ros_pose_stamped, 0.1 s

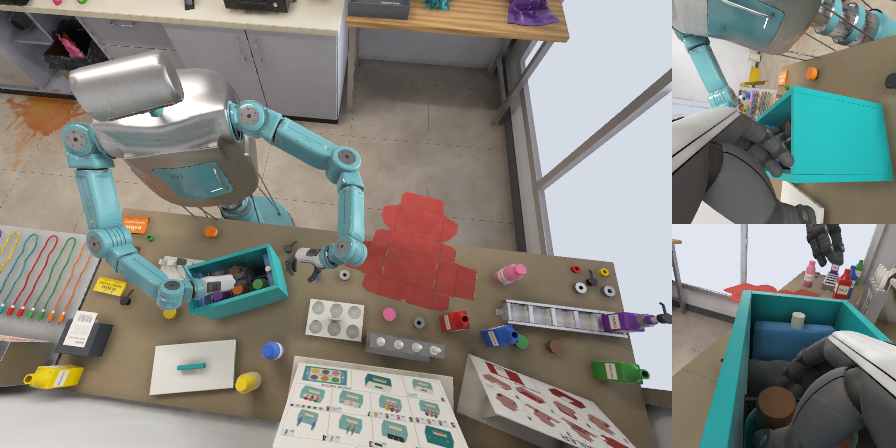R 430 82 154, -51 18 -84, 29 96 4, 42, tips 15 18 124, 22 76 125, 4 75 125. L 498 321 262, 38 -36 -85, 60 80 -6, 43, tips 15 -18 125, 21 -76 126, 4 -75 125. Base. Camera 731 400 1205, -38 5 -93, 15 99 -1
right_pose: {position: {x: 0.4301, y: 0.0818, z: 0.1538}, orientation: {x: -0.135, y: -0.950, z: -0.058, w: 0.277}}
right_gripper: {position: 0.0423}
right_thumb: {thumb_x: 0.0149, thumb_y: 0.0180, thumb_z: 0.1244}
right_index: {index_x: 0.0216, index_y: 0.0756, index_z: 0.1252}
right_middle: {middle_x: 0.0038, middle_y: 0.0751, middle_z: 0.1248}
left_pose: {position: {x: 0.4983, y: 0.3211, z: 0.2619}, orientation: {x: 0.296, y: 0.916, z: -0.115, w: 0.247}}
left_gripper: {position: 0.0425}
left_thumb: {thumb_x: 0.0151, thumb_y: -0.0181, thumb_z: 0.1246}
left_index: {index_x: 0.0214, index_y: -0.0758, index_z: 0.1259}
left_middle: {middle_x: 0.0039, middle_y: -0.0754, middle_z: 0.1255}
base: {forward: 0.0000, left: 0.0000, turn_left: 0.000}

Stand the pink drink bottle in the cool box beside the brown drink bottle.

right_pose: {position: {x: 0.4301, y: 0.0818, z: 0.1648}, orientation: {x: -0.135, y: -0.950, z: -0.058, w: 0.277}}
right_gripper: {position: 0.0422}
right_thumb: {thumb_x: 0.0147, thumb_y: 0.0182, thumb_z: 0.1244}
right_index: {index_x: 0.0216, index_y: 0.0753, index_z: 0.1252}
right_middle: {middle_x: 0.0039, middle_y: 0.0752, middle_z: 0.1248}
left_gripper: {position: 0.0423}
left_thumb: {thumb_x: 0.0151, thumb_y: -0.0182, thumb_z: 0.1246}
left_index: {index_x: 0.0214, index_y: -0.0756, index_z: 0.1258}
left_middle: {middle_x: 0.0039, middle_y: -0.0753, middle_z: 0.1255}
base: {forward: -0.0001, left: -0.0002, turn_left: 0.000}
